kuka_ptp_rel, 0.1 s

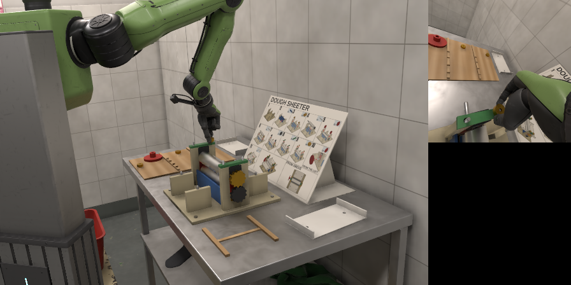R joints -57 134 129 -44 135, 430 -297 169, -1 -4 -100, 100 -5 -1, 8, tips 10 30 124, 16 62 125, 7 45 63, -10 43 56. Torso joints 836. Base. Camera -810 -663 533, 92 26 -28, 25 -97 -6

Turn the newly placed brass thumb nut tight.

PTP_REL {A1 -0.21, A2 -0.31, A3 -0.14, A4 -0.31, A5 1.79}
GRIP(0.0)
